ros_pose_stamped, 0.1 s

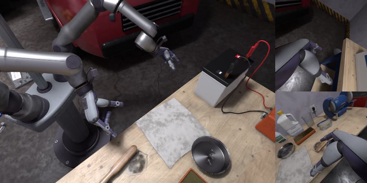R 553 -150 1053, 72 25 -65, 16 -97 -19, 71, tips 16 -12 136, 28 115 137, 5 36 99, -11 31 88. L 680 348 927, 76 -21 -61, 6 -92 39, 71, tips 17 12 136, 28 -114 137, 5 -36 99, -11 -31 88. Camera 750 -414 1654, -22 56 -80, 94 35 -2
right_pose: {position: {x: 0.5526, y: -0.1495, z: 1.0526}, orientation: {x: -0.909, y: -0.034, z: -0.398, w: 0.122}}
right_gripper: {position: 0.0711}
right_thumb: {thumb_x: 0.0161, thumb_y: -0.0123, thumb_z: 0.1356}
right_index: {index_x: 0.0284, index_y: 0.1146, index_z: 0.1374}
right_middle: {middle_x: 0.0055, middle_y: 0.0359, middle_z: 0.0985}
right_ring: {ring_x: -0.0109, ring_y: 0.0308, ring_z: 0.0884}
left_pose: {position: {x: 0.6800, y: 0.3477, z: 0.9269}, orientation: {x: 0.890, y: 0.111, z: 0.408, w: 0.170}}
left_gripper: {position: 0.0712}
left_thumb: {thumb_x: 0.0166, thumb_y: 0.0124, thumb_z: 0.1355}
left_index: {index_x: 0.0283, index_y: -0.1144, index_z: 0.1374}
left_middle: {middle_x: 0.0055, middle_y: -0.0361, middle_z: 0.0985}
left_ring: {ring_x: -0.0109, ring_y: -0.0307, ring_z: 0.0881}

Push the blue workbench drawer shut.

finished: true
